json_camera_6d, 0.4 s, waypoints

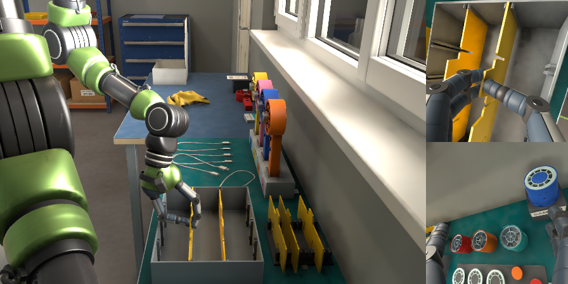R 125 259 393, 76 38 52, 8 75 -66, 126, tips 0 -75 146, 12 74 147, -12 74 147. L -64 184 851, 44 89 9, -90 44 1, 0, tips 0 -9 136, 12 -21 145, -12 -21 145. Base. Camera 592, 1 -92 -40
{"right": {"position": [0.125, 0.259, 0.393], "rotation": [0.642, -0.544, -0.540, 0.081, 0.748, -0.658], "gripper": 0.126, "thumb": [0.000, -0.075, 0.146], "index": [0.012, 0.074, 0.147], "middle": [-0.012, 0.074, 0.147]}, "left": {"position": [-0.064, 0.184, 0.851], "rotation": [0.026, 0.086, -0.996, -0.898, 0.440, 0.014], "gripper": 0.000, "thumb": [0.000, -0.009, 0.136], "index": [0.012, -0.021, 0.145], "middle": [-0.012, -0.021, 0.145]}, "base": [0.000, 0.000, 0.000]}

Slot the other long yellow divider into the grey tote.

{"right": {"position": [0.125, 0.259, 0.393], "rotation": [0.642, -0.545, -0.540, 0.081, 0.748, -0.659], "gripper": 0.126, "thumb": [0.000, -0.075, 0.146], "index": [0.012, 0.074, 0.147], "middle": [-0.012, 0.074, 0.147]}, "left": {"position": [-0.064, 0.192, 0.855], "rotation": [0.026, 0.086, -0.996, -0.898, 0.440, 0.014], "gripper": 0.000, "thumb": [0.000, -0.012, 0.134], "index": [0.012, -0.016, 0.142], "middle": [-0.012, -0.018, 0.142]}, "base": [0.000, 0.000, 0.000]}
